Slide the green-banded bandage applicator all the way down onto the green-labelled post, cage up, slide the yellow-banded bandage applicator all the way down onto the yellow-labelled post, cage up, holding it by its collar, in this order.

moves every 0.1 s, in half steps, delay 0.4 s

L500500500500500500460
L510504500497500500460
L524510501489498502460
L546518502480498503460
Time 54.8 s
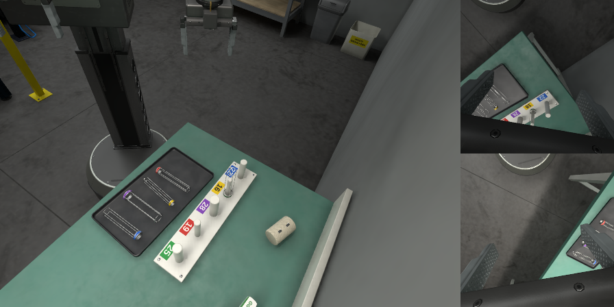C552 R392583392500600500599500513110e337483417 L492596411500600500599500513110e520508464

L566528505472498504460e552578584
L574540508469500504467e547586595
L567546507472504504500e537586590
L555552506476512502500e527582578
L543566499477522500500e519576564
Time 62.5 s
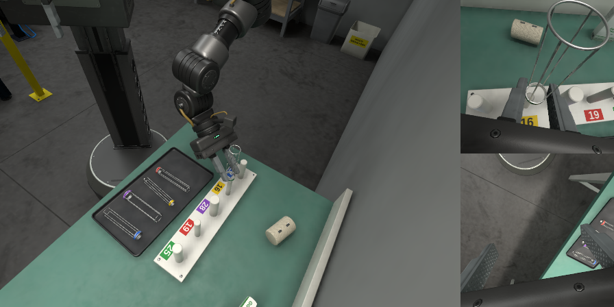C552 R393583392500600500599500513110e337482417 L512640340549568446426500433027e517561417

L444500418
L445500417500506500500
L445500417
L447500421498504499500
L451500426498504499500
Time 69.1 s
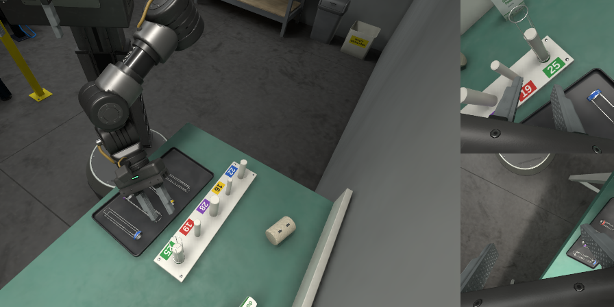C552 R392583392500600500599500513110e337483417 L471648316547569445414550489038e474563388

L495500526538546463500e490486497
L495500526536546465500e500496500
L496504525538546466500
L498504523538544466500
L499504522538546466500
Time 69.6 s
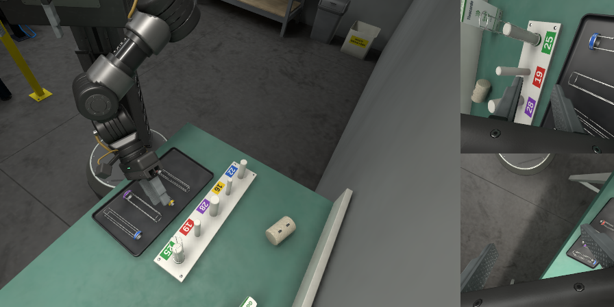C552 R393583392500600500599500513110e337483417 L470647323549570448441570540038e472558388

L497506520537546468500
L497510520538546466500
L498510519538546466500e494506498
L500512517538546469500e497508498
L501514516538546469500e491500498
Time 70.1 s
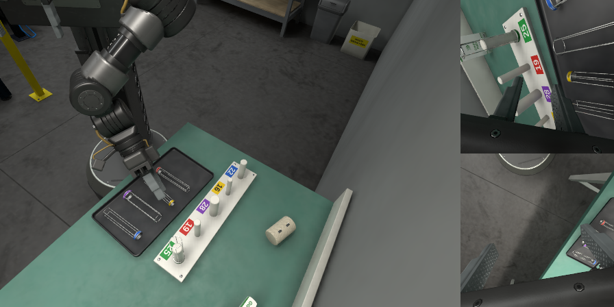C552 R393583392500600500599500513110e337483417 L469648329550572452488561578038e470556387

L502518514538546469500e494510498
L503518510537544470500e501520498
L505522506530534477500
L504520501521524486500
L503512500510512493500
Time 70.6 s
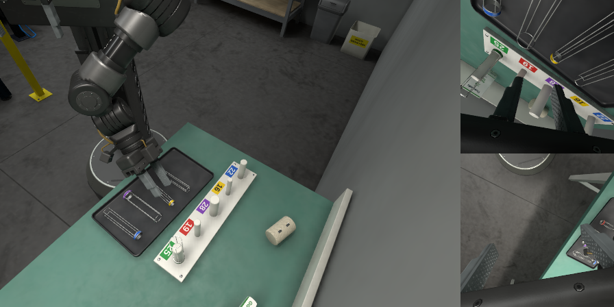C552 R393583392500600500599500513110e337483417 L469651334552572455537528588038e467556386

hold
L500500500
hold
hold
L505514496
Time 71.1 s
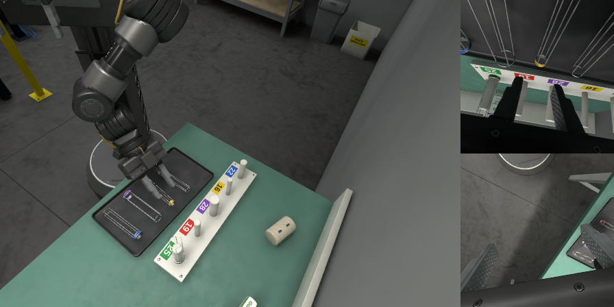C552 R392583392500600500599500513110e337483417 L469656335553573457563500578038e467559386

L510528493500502500500e510528500
L512536491e518540503
L512536491500502500500e515538504
L508532493
L504528498
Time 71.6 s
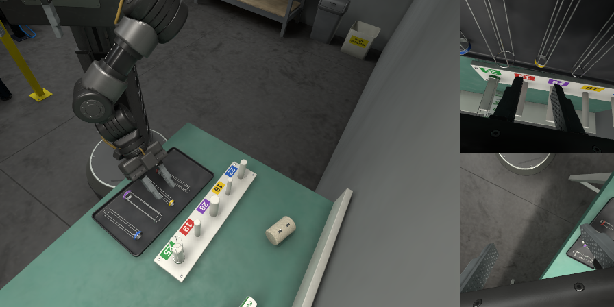C552 R392583392500600500599500513110e337482417 L470656335553573457563500578038e467560386

L500522500
L499522502
L500512500
hold
hold
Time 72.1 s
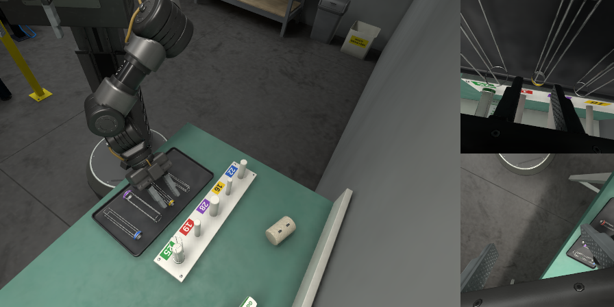C552 R393583392500600500599500513110e337483417 L472665333553573457564500577038e469568387

L499500502
hold
hold
L500500500500500500496
hold
L500500500500500500496
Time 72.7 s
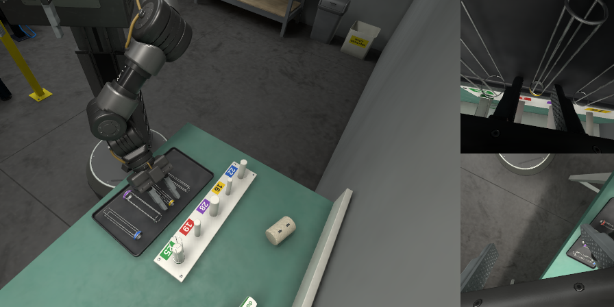C552 R392583392500600500599500513110e337483417 L472668333553573457564500577038e468571387

L500500500500500500496
hold
L499500502500500500496
hold
L500498500500500500496
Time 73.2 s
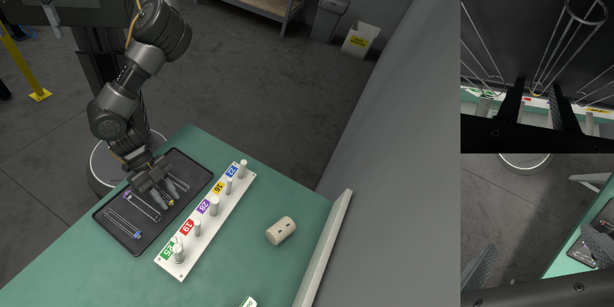C552 R392583392500600500599500513110e337483417 L472668333553573457564500577030e468571387

hold
L500500500500500500496
hold
L500500500500500500496
hold
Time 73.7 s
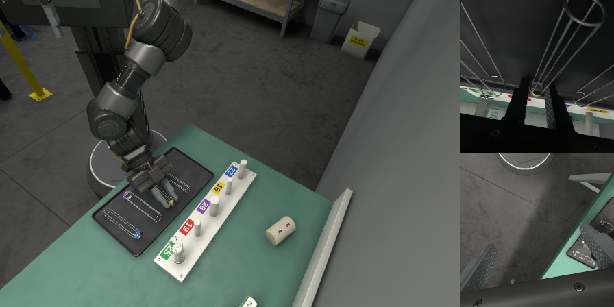C552 R392583392500600500599500513110e337483417 L472668333553573457564500577022e468571387

hold
L498498499
L498486499
L500470500499498502500
L503458502491488506500
L506454505482476514500
L508456509473462520500
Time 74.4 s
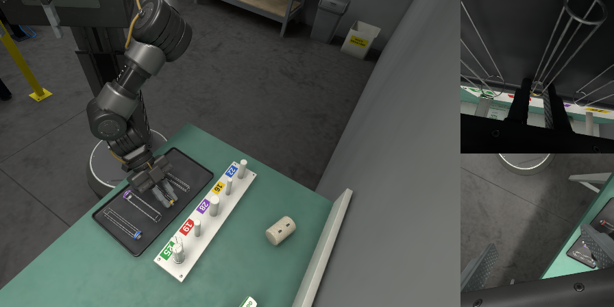C552 R392583392500600500599500513110e337483417 L472668333553573457564500577018e468571387

L510460510466454525500
L513468512465450526500
L514470511465450526500
L516472512462448527500
L516476512462450527500e514482505
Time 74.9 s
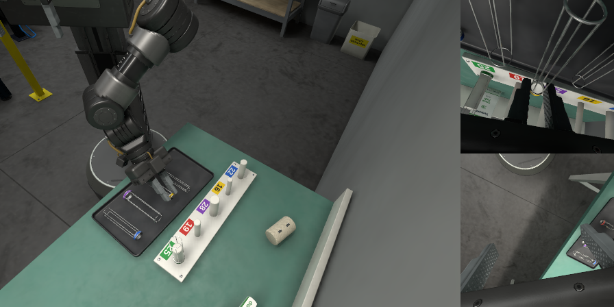C552 R392583392500600500599500513110e337483417 L473658334553573456550514585018e472565388

L518480513462450527500e509476504
L519480512462450527500e506470505
L519482514462450527500e509478504
L520482513464450525500e505476504
L520484513464450525500e508478506
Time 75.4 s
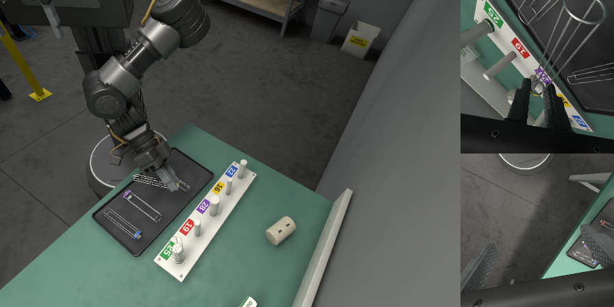C552 R392583392500600500599500513110e337483417 L477651337555572457502550587018e478562390

L520484513462450527500e518488509
L520486513462450527500e514484508
L523488512461450526500e514486508
L523488512461452526500e514488508
L524486511461452526500e510480507
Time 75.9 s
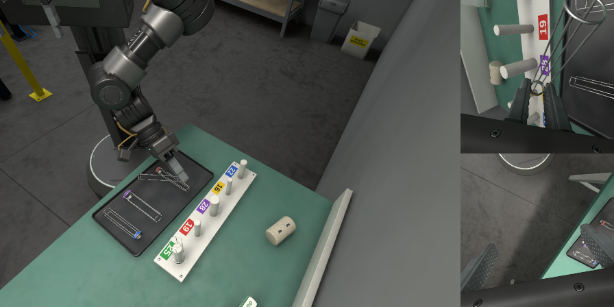C552 R392583392500600500599500513110e337483417 L482646340557571458455569556018e480556391

L526490512461450526500e516488509
L527488510461450526500e520496510
L527492510461452526500e529504514
L530492507459452525500e531506516
L531494506459452525500
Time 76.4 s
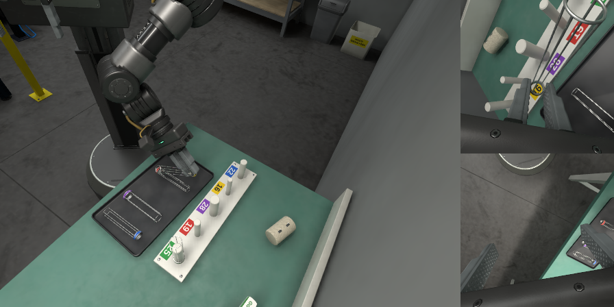C552 R392583392500600500599500513110e337483417 L488643343558570459424565504018e484552393

L535494506459452525500
L539496504459452525500
L542498501459452525500
L552502494464460521500
L560504487472470517500
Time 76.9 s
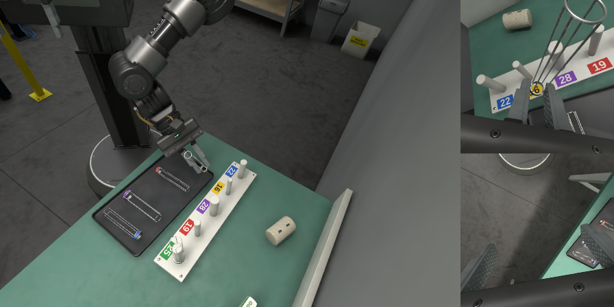C552 R393583392500600500599500513110e337482417 L495640346560569460422539450018e491552397

L555508483483482510500
L539512484
L520518490
L505520496
L498512499
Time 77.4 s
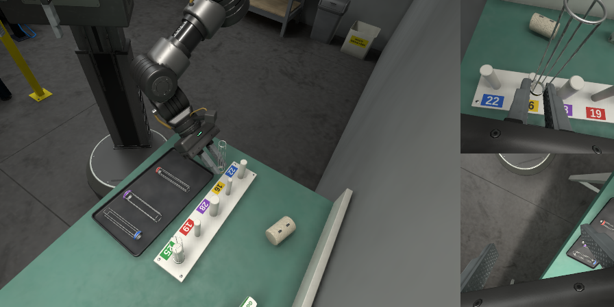C552 R392583392500600500599500513110e337482417 L507641345562568461444504417018e501555402

hold
L500500500
hold
hold
L499504502
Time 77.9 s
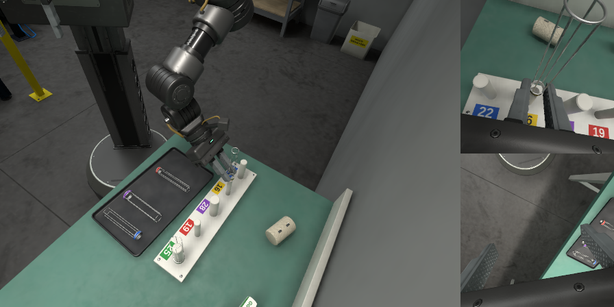C552 R392583392500600500599500513110e337482417 L513644343562568460446500416018e503559404

L498508503
L500512503
L500514503
L500516500
L498516499
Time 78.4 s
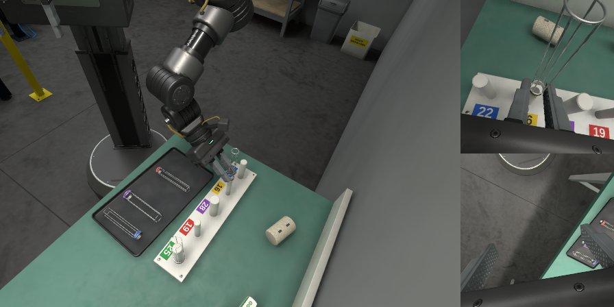C552 R392583392500600500599500513110e337482417 L513645343562568460446500416018e503559404

hold
L499504502
hold
hold
hold
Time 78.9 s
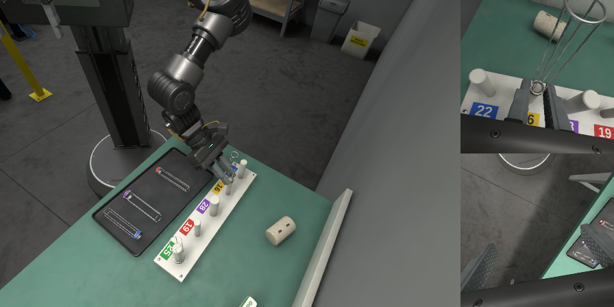C552 R392583392500600500599500513110e337482417 L513649343562568460446500416018e502561403

L500512500
L500528500
L500538500
L498540499e500536500
L500542500e506542505
L500542503
